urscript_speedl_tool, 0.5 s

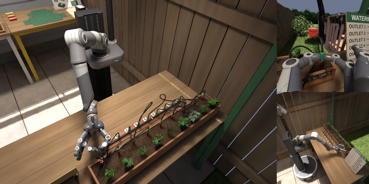R -175 861 433, 29 12 -95, -95 0 -30, 4, tips 0 -17 159, 30 99 174, 0 11 161, -30 99 174. Base. Camera 1873, 3 70 71, 100 -4 0

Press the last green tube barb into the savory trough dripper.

speedl(in_tool([-0.034, -0.010, 0.070, -0.01, 0.14, -0.01]), a=5)
rq_move(255)
set_thumb([0.000, 0.004, -0.002])
set_index([0.000, -0.006, 0.002])
set_middle([0.000, -0.004, -0.004])
set_ring([0.000, -0.008, 0.003])
set_base([0.000, 0.000, 0.000])
